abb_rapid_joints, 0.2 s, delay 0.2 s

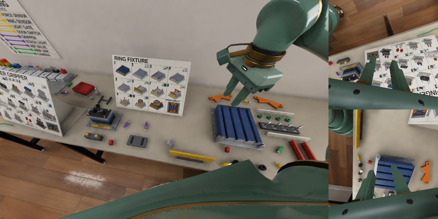R joints 89 71 -59 136 -126 139 -74, 309 -290 297, 0 0 -100, 100 -3 0, 34. L joints 128 77 -113 58 140 -113 -38, 440 634 301, 21 -14 -97, 82 56 10, 30. Torso joints 374. Base. Camera 126 -19 553, 59 -15 -80, -25 -97 0
T_ROB_R: MoveAbsJ [89.5,71.0,-59.5,136.4,-126.4,139.3,-74.2], vmax, fine, tool0;
T_ROB_R: g_MoveTo 33.8;
T_ROB_L: MoveAbsJ [128.2,77.1,-113.5,58.5,140.2,-112.7,-38.1], vmax, fine, tool0;
T_ROB_L: g_MoveTo 29.9;
Set_torso [374.3];
Set_base [0.0,0.0,0.0];

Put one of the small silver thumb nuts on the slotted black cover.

T_ROB_R: MoveAbsJ [89.5,70.9,-59.4,136.5,-126.4,139.4,-74.1], vmax, fine, tool0;
T_ROB_L: MoveAbsJ [128.2,77.2,-113.5,58.4,140.2,-112.7,-38.2], vmax, fine, tool0;
Set_base [-13.0,26.2,-13.5];
